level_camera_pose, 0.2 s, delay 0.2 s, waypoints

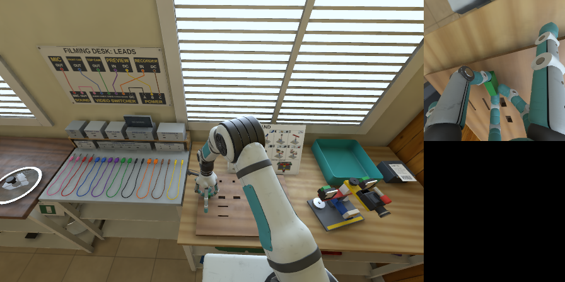R -24 894 494, 0 98 -19, 96 6 28, 26, tips 0 -23 145, 105 -34 136, 8 12 142, -13 21 146, -112 -36 129. Base. Camera 1720, 0 71 70, 100 0 0
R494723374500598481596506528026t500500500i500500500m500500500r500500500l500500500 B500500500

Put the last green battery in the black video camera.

R500712374499598481596506529011t500509495i502499499r506488494
